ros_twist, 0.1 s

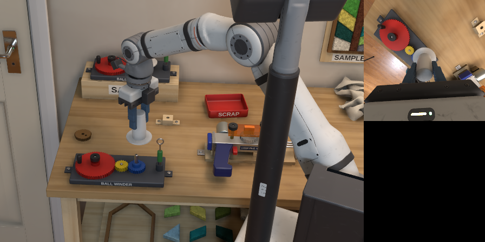R 246 587 153, -1 -1 -100, 96 -26 0, 37. Camera -975 -23 1111, 76 30 -57, 39 -92 4

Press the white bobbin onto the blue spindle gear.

twist: {linear: {x: 0.000, y: 0.000, z: 0.000}, angular: {x: 0.00, y: 0.00, z: 0.00}}
gripper: {position: 0.027}
